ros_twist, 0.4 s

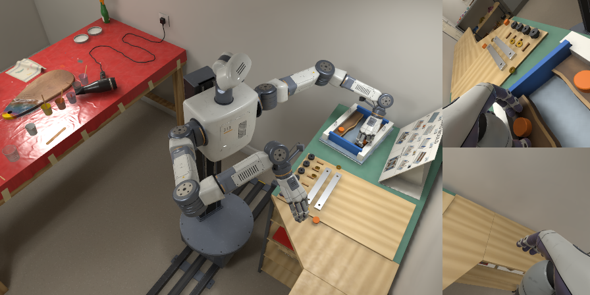R 551 -73 1160, 0 0 -100, 100 0 0, 96, tips 15 -12 123, 21 106 124, 4 106 125, -13 107 122, -28 104 102. L 391 626 910, 9 5 -99, -16 99 4, 42, tips 14 -18 125, 24 -75 126, 6 -75 125, -10 -42 59, -22 -40 53. Base. Camera 994 -742 2296, -53 41 -74, 61 80 1

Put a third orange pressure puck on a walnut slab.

right_twist: {linear: {x: 0.000, y: 0.000, z: 0.000}, angular: {x: 0.00, y: 0.00, z: 0.00}}
right_gripper: {position: 0.096}
right_thumb: {thumb_x: 0.000, thumb_y: 0.000, thumb_z: 0.000}
right_index: {index_x: 0.000, index_y: 0.000, index_z: 0.000}
right_middle: {middle_x: 0.000, middle_y: 0.000, middle_z: 0.000}
right_ring: {ring_x: 0.000, ring_y: 0.000, ring_z: 0.000}
right_little: {little_x: 0.000, little_y: 0.000, little_z: 0.000}
left_twist: {linear: {x: 0.044, y: -0.143, z: 0.108}, angular: {x: 0.02, y: 0.03, z: 0.42}}
left_gripper: {position: 0.042}
left_thumb: {thumb_x: 0.000, thumb_y: 0.000, thumb_z: 0.000}
left_index: {index_x: 0.000, index_y: 0.005, index_z: 0.000}
left_middle: {middle_x: 0.000, middle_y: 0.000, middle_z: 0.000}
left_ring: {ring_x: 0.000, ring_y: 0.003, ring_z: 0.012}
left_little: {little_x: -0.002, little_y: -0.001, little_z: 0.002}
cmd_vel: {linear: {x: 0.000, y: 0.000}, angular: {z: 0.000}}
